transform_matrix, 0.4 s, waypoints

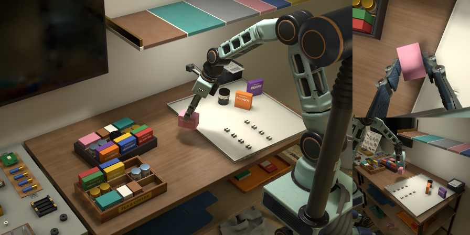R 576 87 130, 30 18 -94, 55 -84 1, 46. Base. Camera -628 1072 1163, 66 -50 -56, -59 -81 3
matrix: 0.779 0.550 0.301 0.576 0.518 -0.835 0.184 0.087 0.353 0.012 -0.936 0.130; gripper: 0.046
base: 0.000 0.000 0.000

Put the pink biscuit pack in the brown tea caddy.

matrix: 0.478 0.858 0.187 0.503 0.807 -0.513 0.293 0.186 0.347 0.011 -0.938 0.142; gripper: 0.043
